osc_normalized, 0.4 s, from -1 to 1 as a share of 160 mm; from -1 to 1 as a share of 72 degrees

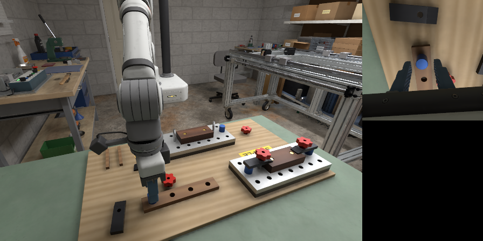R 736 -89 63, 0 0 -100, -100 -5 0, 38. Base. Camera 1048 -112 404, -84 26 -47, 30 95 -1

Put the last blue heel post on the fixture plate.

[0.005, 0.000, -0.103, 0.000, 0.000, 0.000, 0.32, 0.000, 0.000, 0.000]
